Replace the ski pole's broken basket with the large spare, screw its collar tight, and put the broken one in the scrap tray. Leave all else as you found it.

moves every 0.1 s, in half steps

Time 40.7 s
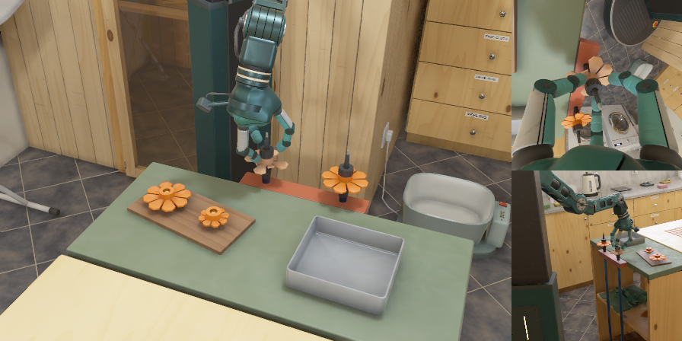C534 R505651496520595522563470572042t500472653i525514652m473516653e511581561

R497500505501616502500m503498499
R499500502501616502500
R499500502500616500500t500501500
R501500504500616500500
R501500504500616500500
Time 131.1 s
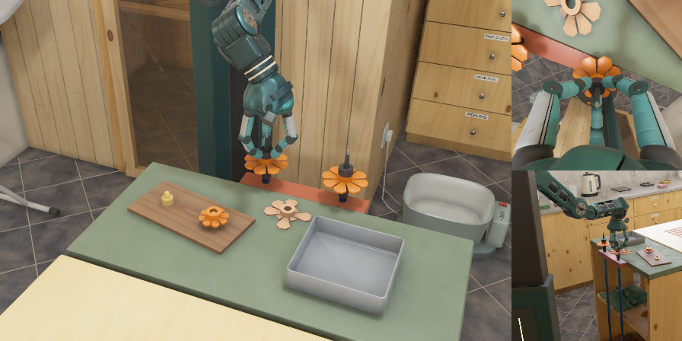C534 R507652495499600501417499556019t500483651i516509652m484509652e505585569

R500498500500600500500
R500498500498600501500t500528482i464480470m538479469
R501498502498600501500t500531479i461478465m541477463
R500498500498580499500t500534475i458476459m544475457
R502498499498542499500t500536473i456475456m545475454
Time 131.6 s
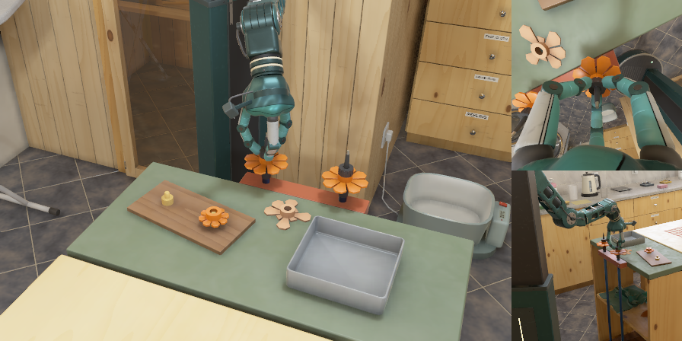C534 R507652495500600500484500599019t500483651i516509652m484509652e511593578

hold
R500498500500506500500i456475456
hold
hold
R500496500t500520489i473485482m527485482
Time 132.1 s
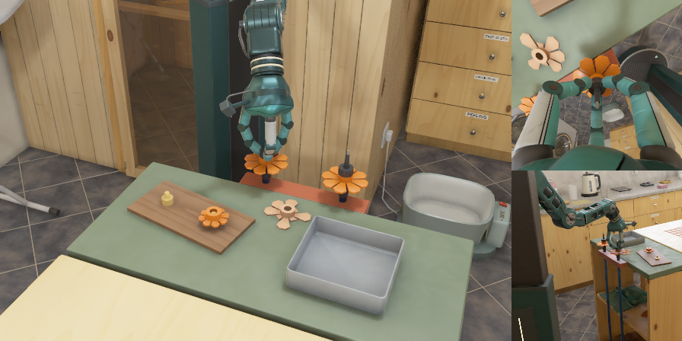C534 R507652495500600500488500599019t500483651i516509652m484509652e511593579

Rt500499500i499500500m501500500
R500494500i501500500m499500500
R502490499t500499500m499500500
R502474499500502500500t500499499i501501499m500500499
R501454504500498500500t500498499i501501499m499500499
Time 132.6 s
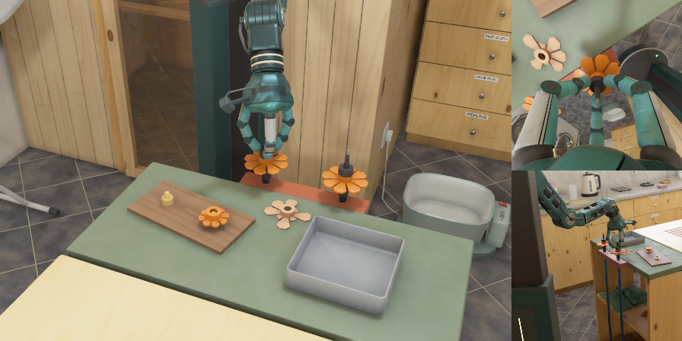C534 R507649495500600500490500600025t500480651i518511652m482510653e511593579

R501432516494492502500t500491500i507504499m493504499
R502424533488490502500t500491501i508505500m491505500
R504432555480490502500t500493501i507504501
R508450573471490502500t500496501
R509466583468490504500
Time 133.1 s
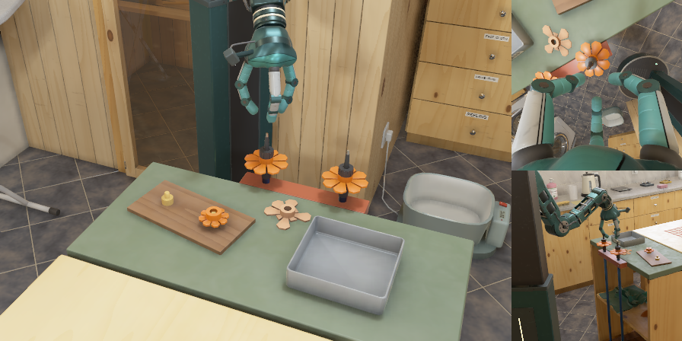C534 R508633504499599485483515597044t500470652i526515652m474515652e512600592

R509474583466490504500
R509478583466490504500
R509478583468490504500
R508478581468490504500
R508480575468492506500
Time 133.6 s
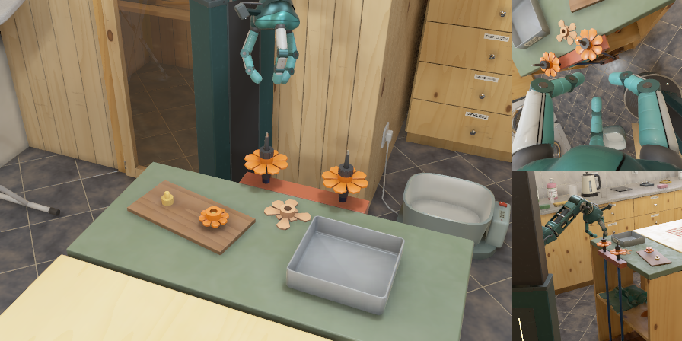C534 R510625525498590456473542587045t500469652i526515652m473515652e515607626

R507484563472494504500
R503488545480496504500
R501494523
hold
R499502498500500500500
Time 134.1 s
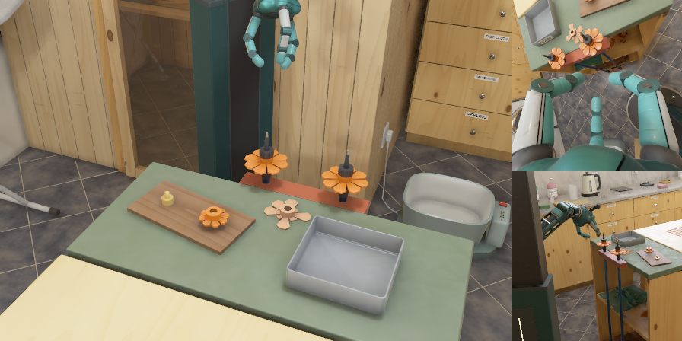C534 R511622534497582443469554579045t500469652i526515652m473515652e519605642

hold
hold
hold
hold
B503500498
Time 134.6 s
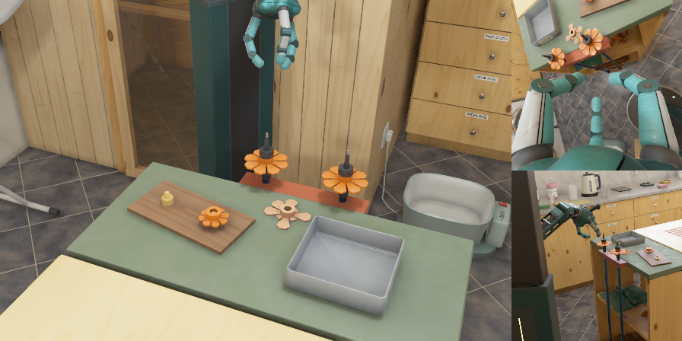C534 R511622534497582443469554579045t500469652i526515652m473515652e519605643

B512500494
R501500498 B525500488
B539499481
B550499475
R505504490 B558498471
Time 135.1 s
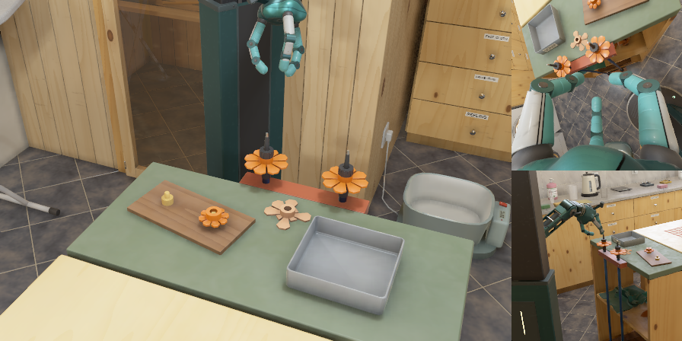C534 R514622523495582443474554580045t500469652i526515652m473515652e527605630

B564498469
B566498467
B565498469
B562498470
B555499473
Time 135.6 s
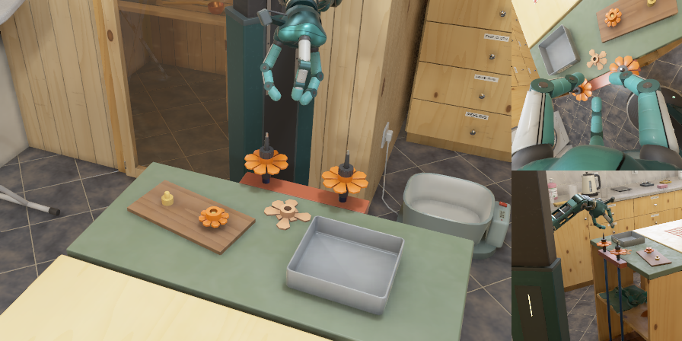C534 R519623494488582444483554583045t500469652i526515652m473515652e544605600

B545499478
B533499484
B520500490
hold
R499496509
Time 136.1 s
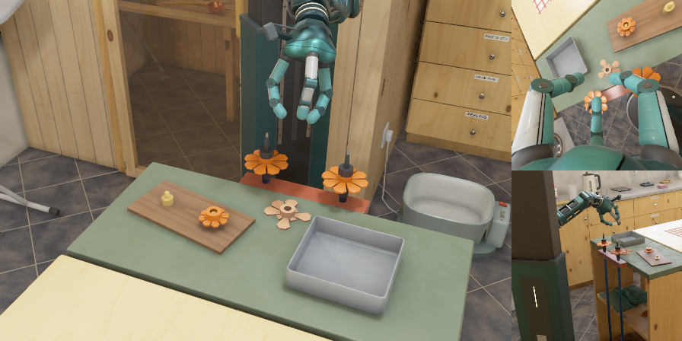C534 R520623480485582445487553584045t500469652i526515652m473515652e550605586

hold
hold
hold
hold
hold
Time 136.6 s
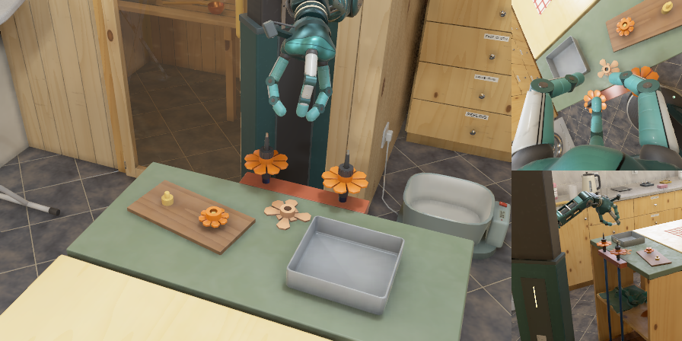C534 R520623481485582445487554583045t500469652i526515652m473515652e550605586

hold
hold
hold
R498524488510500497500
R494548475519500494500
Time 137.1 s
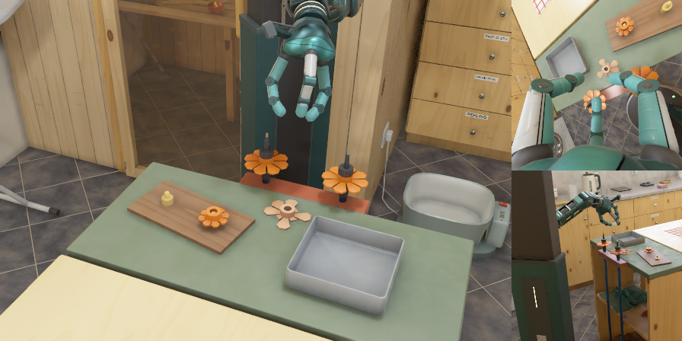C534 R520624481486583446487552584045t500469652i526515652m473515652e550606585

R491570463527500494500
R488580462531500493500
R488586460533500492500
R490586461533500490500
R493584464533500490500
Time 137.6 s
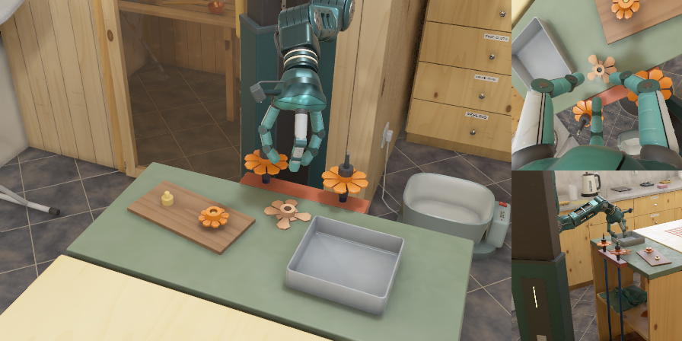C534 R517645472492595471490528595045t500469652i526515652m473515652e543607567

R493580471533500492500
R494574479533500492500
R496564489531500493500
R498548494521500494500
R499532498511500496500
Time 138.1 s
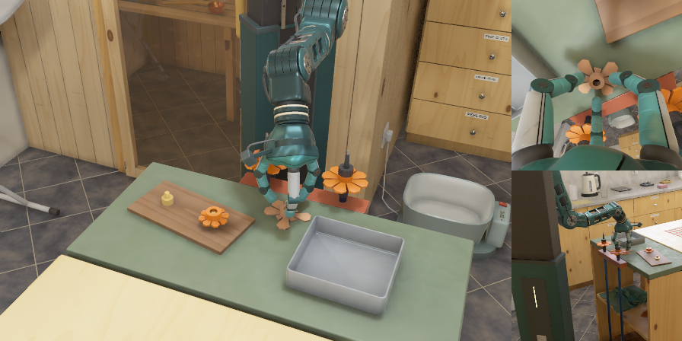C534 R516662468499600496491503600045t500469652i526515652m473515652e537604549

R501520502506500498500
R501514502
R502508499
R499504498
hold
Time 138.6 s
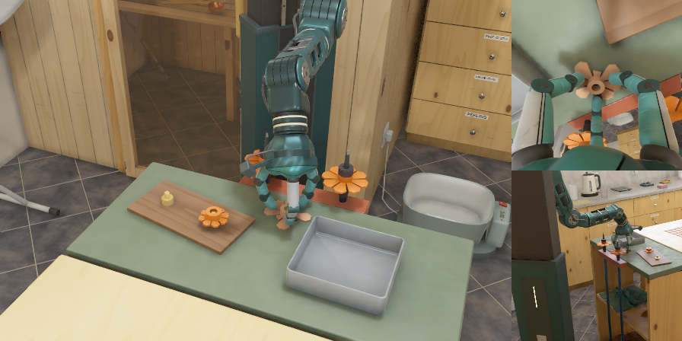C534 R516666468500600500491500600045t500469652i526515652m473515652e536604548

R500502500
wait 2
Rt500505500i496498500m504498500
hold
Rt500505500m504498500
Rt500505500i496498500m504498500
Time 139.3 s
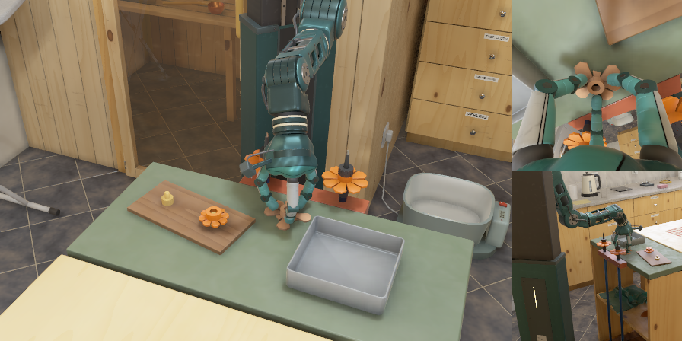C534 R517666468500600500491500600036t500475652i523513652m477513652e536604548

Rt500505500i496498500m504498500
Rt500505500i496498500m504498500
Rt500505500i496498500m501500500
Rt500499500i496498500
Rt500499500i496498501
Rt500504498i496498498m506497498
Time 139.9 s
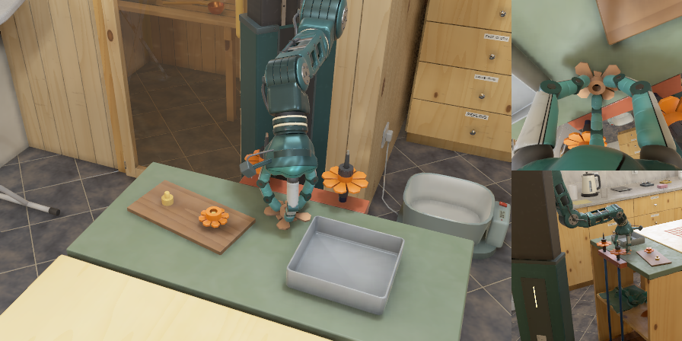C534 R516666468500600500491500600028t500478653i517510653m478513653e536604548

Rt500514494i485492492m517490492
Rt500522489i476486484m527484484
R500492500t500524487i473485481m530483480
R499470498t500522489i475486483m527485483
R503446495496496501500
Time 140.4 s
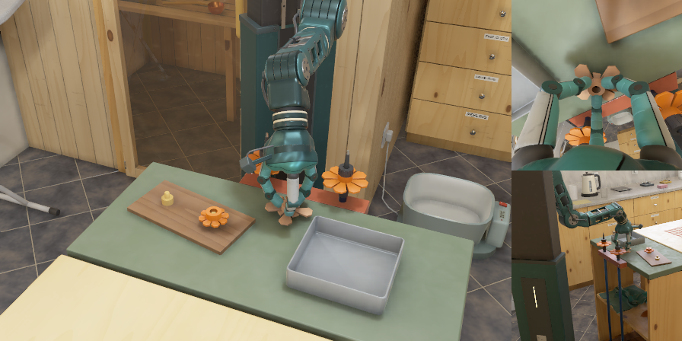C534 R517664468500600500491500600021t500482651i515508651m482510651e536604548

R510428486488490502500
R522432475479486500500
R531450463471486501500
R537468457467490502500
R538476453465492502500
